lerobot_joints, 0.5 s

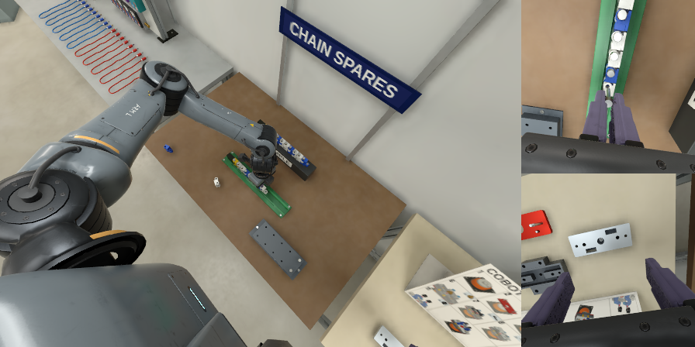R joints -59 123 0 107 -26 2 127, 340 -486 187, 0 0 -100, 0 100 0, 94. L joints 65 44 -106 97 -58 -21 51, 393 240 106, 0 0 -100, 100 2 0, 11. Torso joints 674. Base. Head 47 69. Camera 198 41 921, 25 27 -93, 73 -68 0
{"right_j1.pos": -58.7, "right_j2.pos": 123.3, "right_j3.pos": 0.5, "right_j4.pos": 106.8, "right_j5.pos": -26.2, "right_j6.pos": 1.6, "right_j7.pos": 127.0, "right_grip.pos": 100, "left_j1.pos": 65.3, "left_j2.pos": 43.6, "left_j3.pos": -106.1, "left_j4.pos": 96.7, "left_j5.pos": -58.4, "left_j6.pos": -21.0, "left_j7.pos": 50.8, "left_grip.pos": 11, "t1.pos": 673.6, "forward.pos": 0.0, "left.pos": 0.0, "turn_left.pos": 0.0, "pan.pos": 46.9, "tilt.pos": 68.7}

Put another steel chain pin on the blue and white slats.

{"right_j1.pos": -58.8, "right_j2.pos": 123.4, "right_j3.pos": 0.5, "right_j4.pos": 106.8, "right_j5.pos": -26.2, "right_j6.pos": 1.6, "right_j7.pos": 127.0, "right_grip.pos": 100, "left_j1.pos": 65.1, "left_j2.pos": 42.6, "left_j3.pos": -107.5, "left_j4.pos": 94.9, "left_j5.pos": -56.5, "left_j6.pos": -20.2, "left_j7.pos": 50.0, "left_grip.pos": 0, "t1.pos": 673.8, "forward.pos": 0.1, "left.pos": 0.0, "turn_left.pos": 0.0, "pan.pos": 46.8, "tilt.pos": 68.7}
